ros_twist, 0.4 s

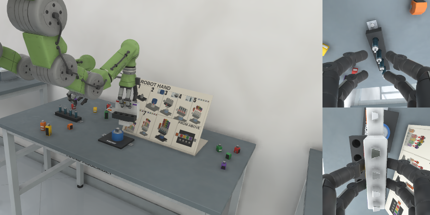R 576 -151 968, 0 -1 -100, 97 23 0, 23, tips 18 -18 145, 18 20 145, -18 20 145, -18 -19 145. L 608 210 880, 9 37 -93, -98 22 0, 26, tips 18 21 147, 18 -21 147, -18 -21 147, -18 21 147. Base. Camera -448 -895 1442, 82 45 -35, 51 -86 9

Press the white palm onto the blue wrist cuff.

right_twist: {linear: {x: 0.009, y: 0.109, z: -0.062}, angular: {x: 0.00, y: 0.00, z: -0.35}}
right_gripper: {position: 0.008}
right_thumb: {thumb_x: 0.000, thumb_y: 0.000, thumb_z: 0.000}
right_index: {index_x: 0.000, index_y: 0.000, index_z: 0.000}
right_middle: {middle_x: 0.000, middle_y: 0.000, middle_z: 0.000}
right_ring: {ring_x: 0.000, ring_y: 0.000, ring_z: 0.000}
left_twist: {linear: {x: 0.000, y: 0.001, z: 0.000}, angular: {x: 0.00, y: 0.00, z: 0.00}}
left_gripper: {position: 0.027}
left_thumb: {thumb_x: 0.000, thumb_y: 0.000, thumb_z: 0.000}
left_index: {index_x: 0.000, index_y: 0.000, index_z: 0.000}
left_middle: {middle_x: 0.000, middle_y: 0.000, middle_z: 0.000}
left_ring: {ring_x: 0.000, ring_y: 0.000, ring_z: 0.000}
cmd_vel: {linear: {x: 0.000, y: 0.000}, angular: {z: 0.000}}
